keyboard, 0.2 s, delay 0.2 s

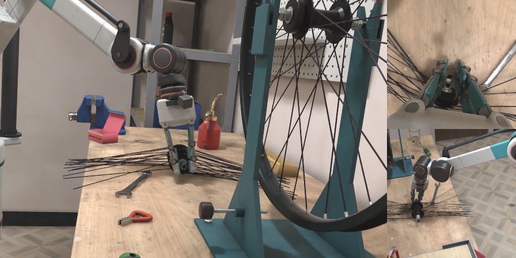R 0 234 949, 24 96 -17, -97 22 -12, 23. Camera 275, 1 15 99, 100 -10 0

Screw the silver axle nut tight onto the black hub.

> a1 f3 i2 l18
